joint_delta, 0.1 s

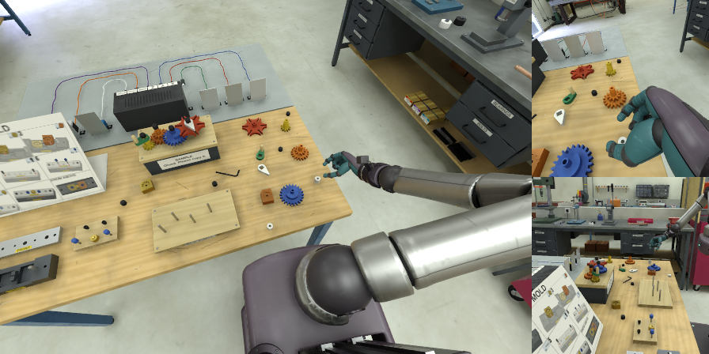R joints 87 65 45 113 53 20 -85, 451 -158 122, 18 68 -71, 96 -26 0, 20, tips 15 22 124, 15 72 125, 6 43 74, -10 40 66, -22 39 60. Torso joints 765. Base. Camera 9 140 836, 53 -9 -84, -17 -99 0

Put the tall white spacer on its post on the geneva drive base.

R504565469430492508483501t500499500i499500500m500500500r500500500l501499500
